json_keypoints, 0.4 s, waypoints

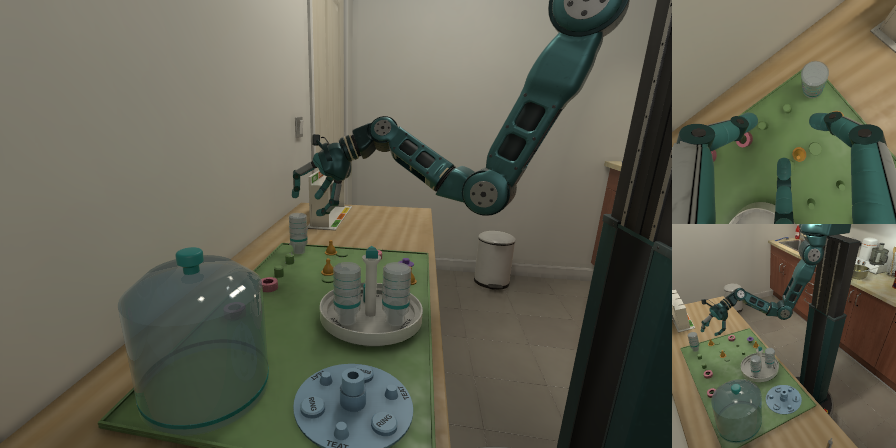R 584 -176 194, 52 -18 -84, -82 -37 -43, 69, tips 0 -44 152, 37 21 152, -37 21 152. Base. Camera 383 749 421, 14 -94 -30, -99 -15 -1
{"arm": {"points": [522.3, -154.3, 294.1, 621.2, -159.7, 212.9, 547.7, -192.8, 174.7], "thumb": [0.0, -43.5, 152.1], "index": [36.7, 21.2, 152.0], "middle": [-37.0, 21.4, 152.2]}, "base": [0.0, 0.0, 0.000]}

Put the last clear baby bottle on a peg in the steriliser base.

{"arm": {"points": [582.3, -258.6, 263.9, 678.5, -271.7, 180.5, 602.1, -299.4, 144.2], "thumb": [0.0, -43.3, 151.8], "index": [37.1, 21.3, 152.0], "middle": [-36.5, 20.9, 152.2]}, "base": [0.2, 0.0, 0.000]}
